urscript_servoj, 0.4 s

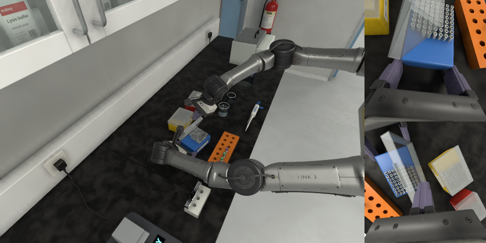R joints 84 5 -99 65 -106 57 -4, 659 67 129, 36 23 -90, 89 -38 26, 0. L joints 59 16 -44 27 -85 90 -105, 650 189 24, -18 -75 -64, -97 23 0, 83. Torso joints 540. Camera 366 682 764, 37 -61 -70, -87 -49 -2
servoj([1.4646, 0.0855, -1.7252, 1.1364, -1.8449, 1.0018, -0.0615]) # right
rq_move(255) # right
servoj([1.0291, 0.2789, -0.7765, 0.4764, -1.4849, 1.5634, -1.8360]) # left
rq_move(29) # left
set_torso([0.540])

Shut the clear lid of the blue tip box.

servoj([1.4375, 0.1069, -1.7683, 1.2834, -1.9476, 0.9945, 0.1070]) # right
servoj([1.0281, 0.2805, -0.7752, 0.4811, -1.4841, 1.5602, -1.8325]) # left
rq_move(41) # left
